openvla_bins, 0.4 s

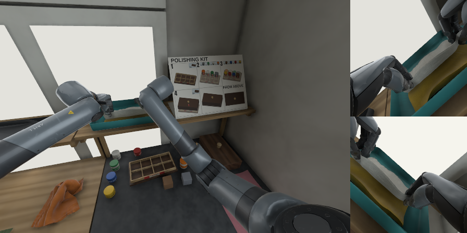R -129 -40 664, -12 68 73, -40 -70 59, 0, tips 15 38 125, 24 51 125, 6 55 126, -13 48 121. L -308 -17 622, -3 66 75, 10 75 -66, 0, tips 16 -40 124, 24 -52 125, 6 -52 125, -13 -47 121. Base. Head -25 32. Camera 721, 0 -85 -53

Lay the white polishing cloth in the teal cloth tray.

128 129 128 127 128 127 0 128 128 128 128 128 128 128 128 128 128 128 128 129 129 128 126 128 127 0 128 128 128 128 128 128 128 128 128 128 128 128 128 128 128 128 128
